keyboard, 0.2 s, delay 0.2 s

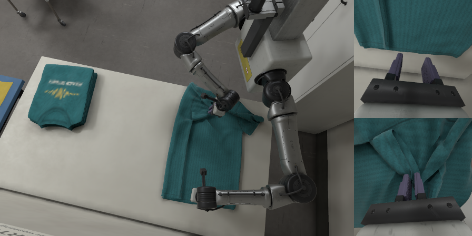R 228 1097 434, -27 96 6, 22 0 98, 11. L 139 1029 -1, 0 100 0, 98 0 -21, 46. Base. Camera 1138, 3 94 34, 100 -3 0

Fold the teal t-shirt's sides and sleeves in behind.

R> a3 r2 w3 x1
